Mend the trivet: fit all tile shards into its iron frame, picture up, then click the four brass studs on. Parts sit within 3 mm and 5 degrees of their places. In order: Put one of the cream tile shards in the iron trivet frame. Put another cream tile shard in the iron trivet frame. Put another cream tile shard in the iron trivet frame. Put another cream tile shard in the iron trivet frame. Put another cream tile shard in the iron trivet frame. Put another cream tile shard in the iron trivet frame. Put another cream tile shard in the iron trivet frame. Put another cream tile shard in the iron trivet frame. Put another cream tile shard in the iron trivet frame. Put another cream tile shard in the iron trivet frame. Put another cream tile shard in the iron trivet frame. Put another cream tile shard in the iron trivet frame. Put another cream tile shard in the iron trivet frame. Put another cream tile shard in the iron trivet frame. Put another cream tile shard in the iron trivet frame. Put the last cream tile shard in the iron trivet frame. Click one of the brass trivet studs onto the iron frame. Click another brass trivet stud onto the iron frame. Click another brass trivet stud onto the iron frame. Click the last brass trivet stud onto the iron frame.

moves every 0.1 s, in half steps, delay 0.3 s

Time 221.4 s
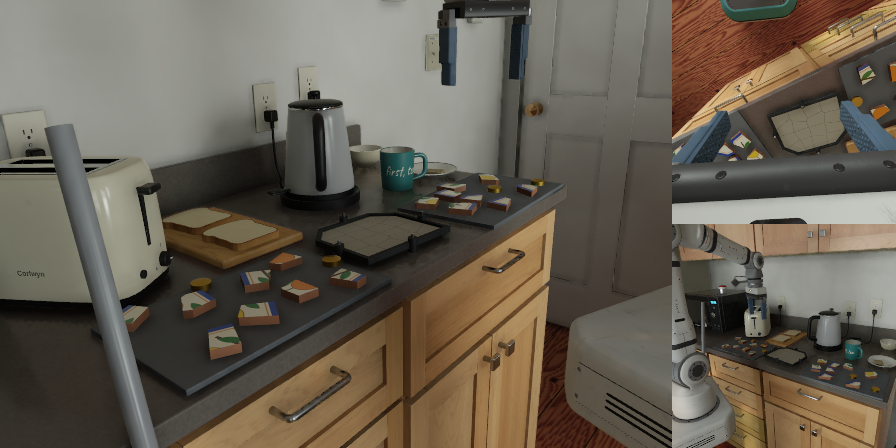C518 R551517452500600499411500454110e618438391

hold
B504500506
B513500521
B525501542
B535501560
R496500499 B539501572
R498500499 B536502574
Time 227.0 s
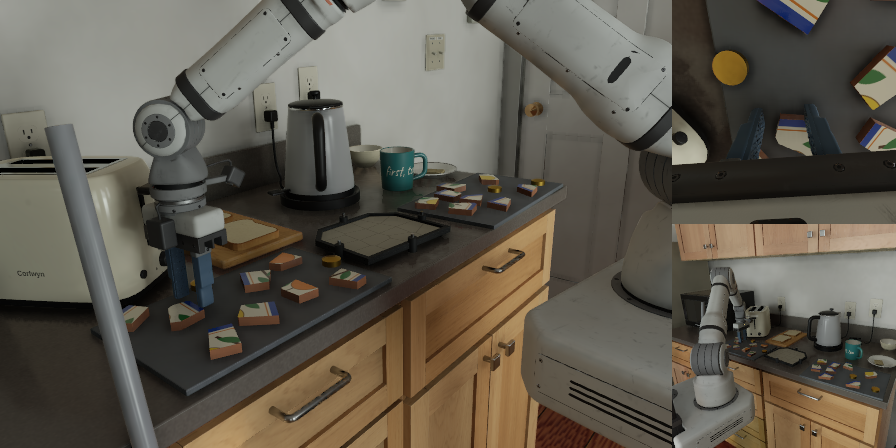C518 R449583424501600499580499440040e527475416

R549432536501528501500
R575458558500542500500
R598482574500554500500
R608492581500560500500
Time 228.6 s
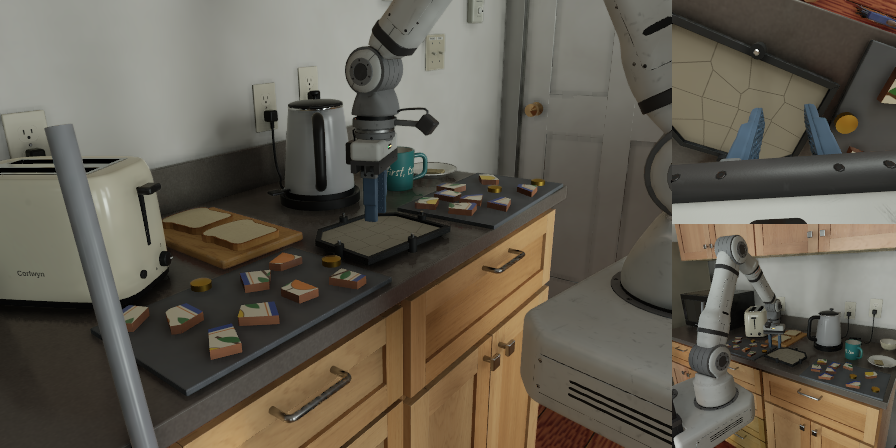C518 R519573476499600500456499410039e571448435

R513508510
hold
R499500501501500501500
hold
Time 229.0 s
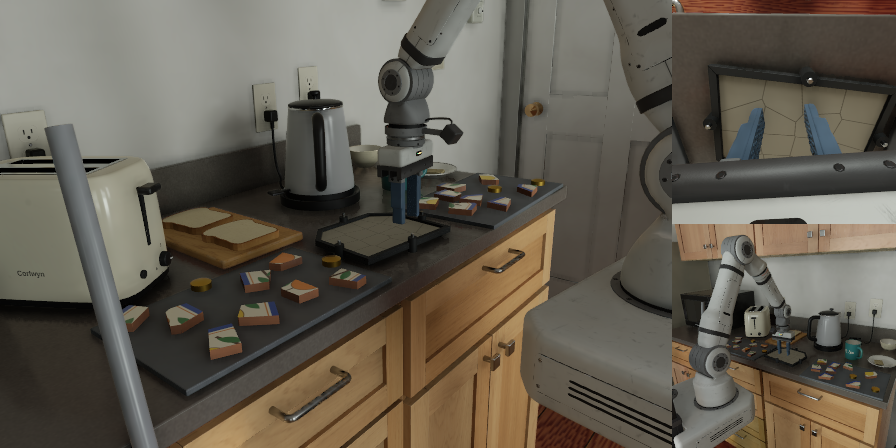C518 R528577483500600499441500419039e572449439

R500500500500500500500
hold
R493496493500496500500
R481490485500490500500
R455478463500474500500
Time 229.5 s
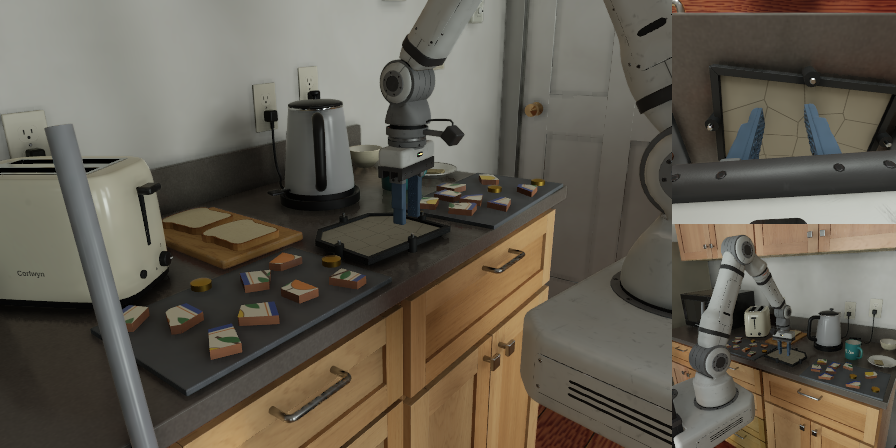C518 R528577483500600500441500419039e572449439

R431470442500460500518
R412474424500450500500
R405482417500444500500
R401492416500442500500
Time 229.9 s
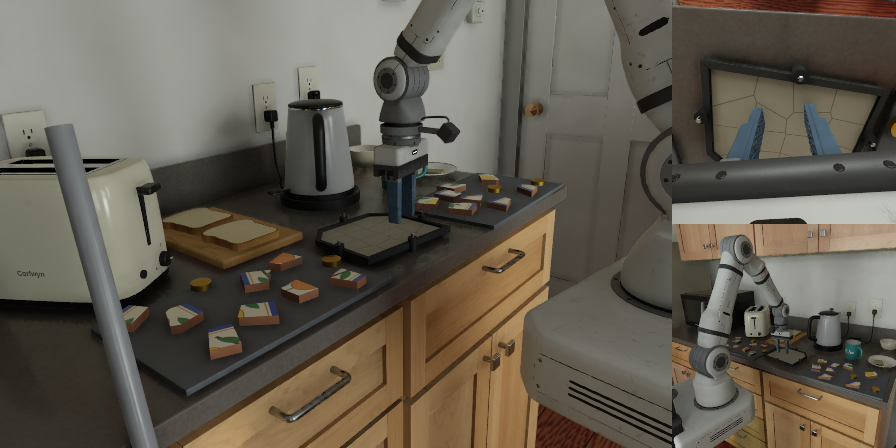C518 R522574478500600500451500413039e571448435

R399498414500442500500
R401502413499442501500
R401500413499440501500
R399500414499440501500
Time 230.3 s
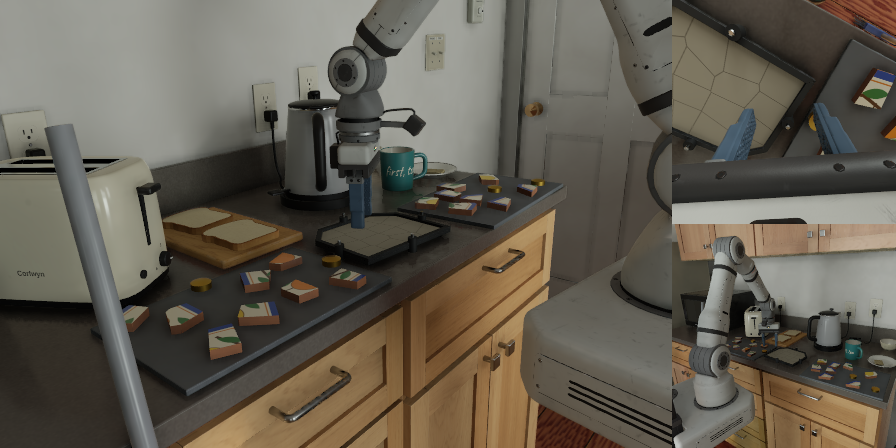C518 R503571462501600500488500401057e562450428

R399500414500442500500
R399502414500442500500
R399500414499442501500
R401500416499442501500
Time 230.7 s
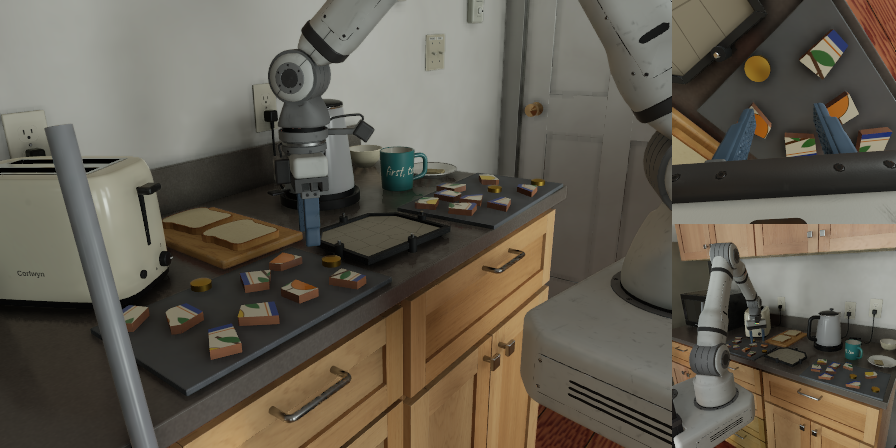C518 R482571444500600500530500405057e551455422

R402502417499442501500
R408504420500446500500
R418504430500454500500
R444502452499468501500
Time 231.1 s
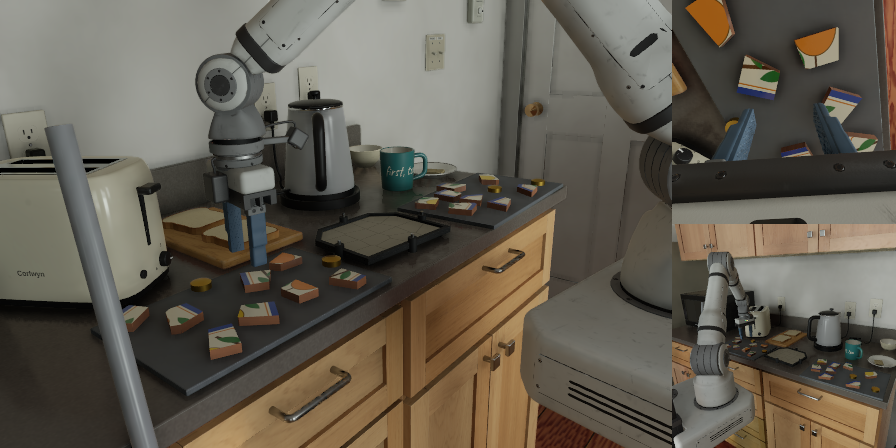C518 R462571427500600500566500425057e538463415

R470500474499482501500
R490498490499492501500
hold
hold
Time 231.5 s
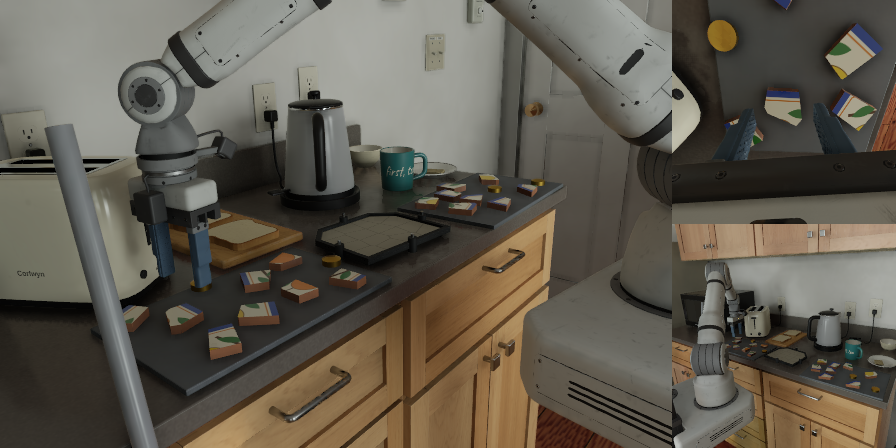C518 R447572415501600500585499447057e530471411

hold
R500500500
hold
R500510500
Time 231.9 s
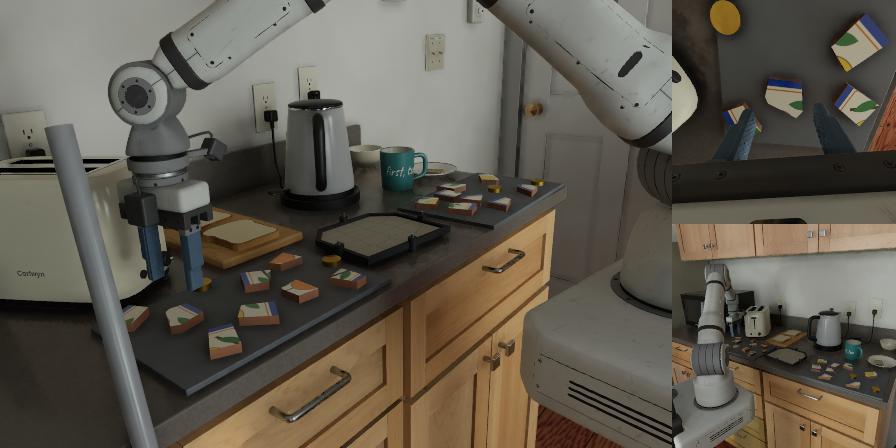C518 R446572414500600500586500448057e530471410

R500530500
R500546500
R500554500
R500546500
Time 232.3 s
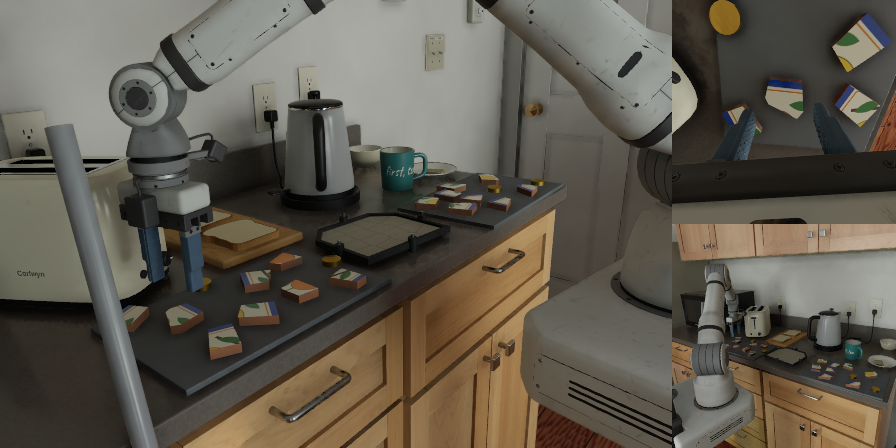C518 R446575414500600500586500448057e529472411

R500530500
R500514500500500500482
R500506500
hold
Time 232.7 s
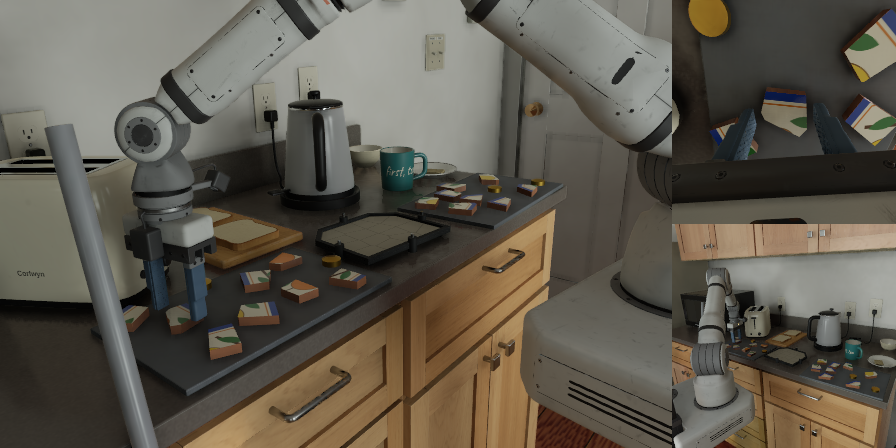C518 R446584414500600500586499448057e526476411

hold
hold
hold
R500492500500500500493
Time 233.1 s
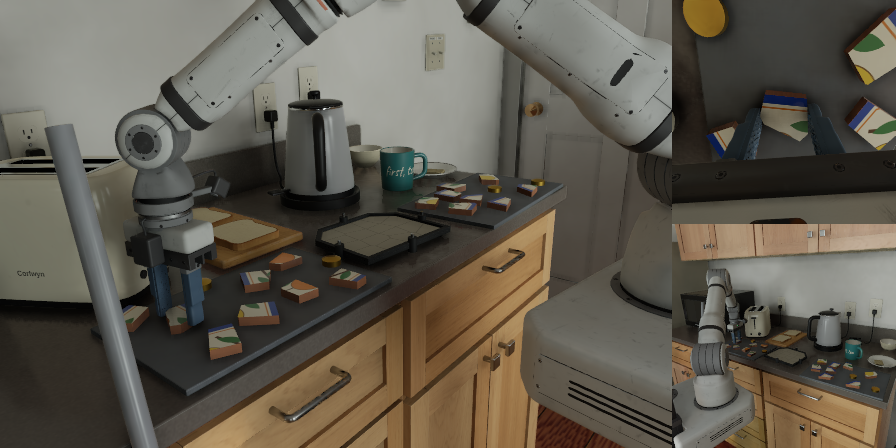C518 R446585414500600500586499448045e525476411

R500482500500500500504
R504460504500502500500
R513434510500506500500
R530428526500518500500
R558446547500532500500
R579472568500546500500
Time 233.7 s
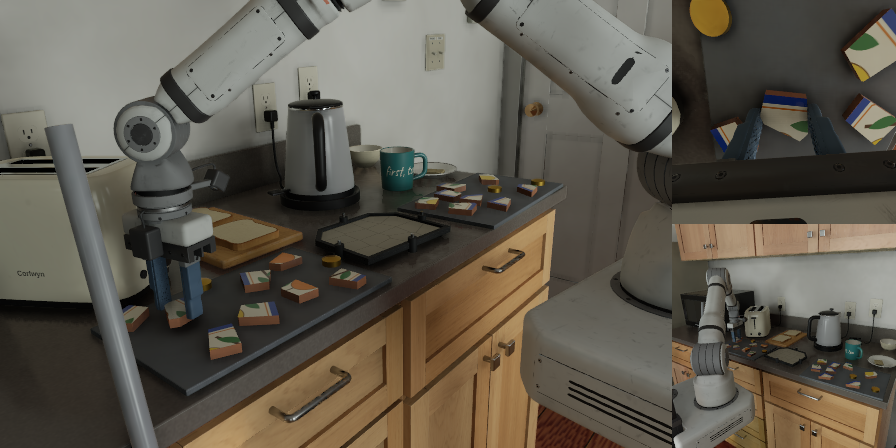C518 R447579414500600500585499448045e529473411

R594488579500554500500
R599496584501558499500
R601500586500558497500
R601500586500558497500
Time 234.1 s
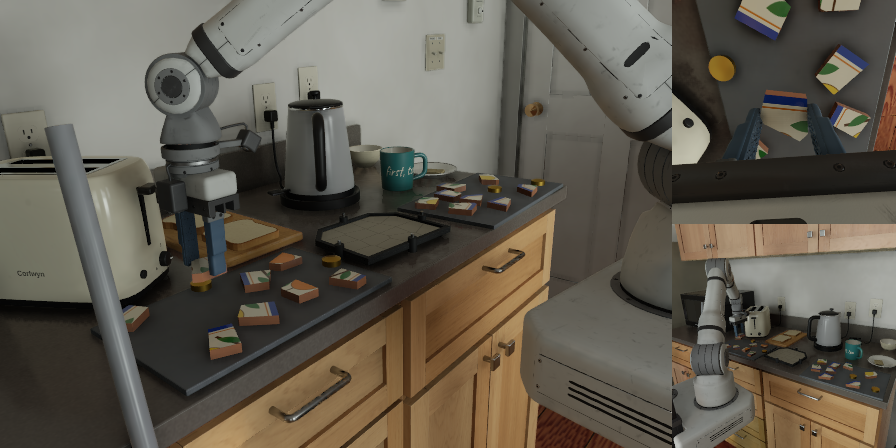C518 R459570425500600499569500428045e541461416

R601500586500558500500
R601498586501558499500
R601498586501558499500
R599500584501558499500
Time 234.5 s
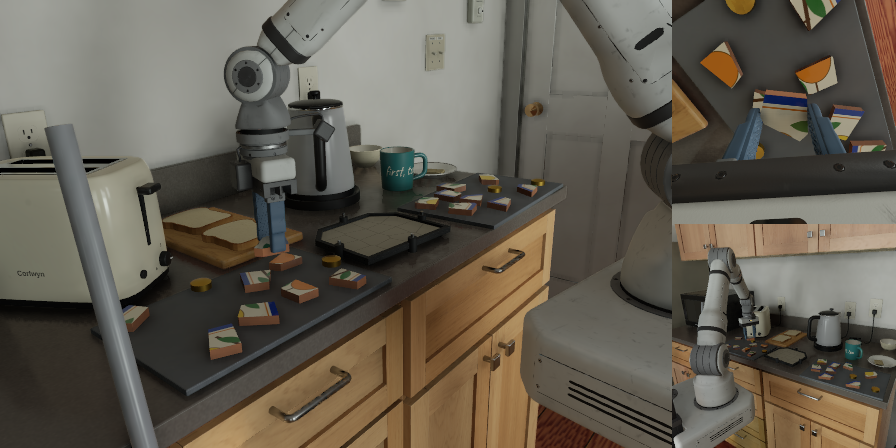C518 R480570442500600499534499406045e553454423

R599500584500558500500
R599506584500558500500
R601516586501558499500
R595526583501556499500
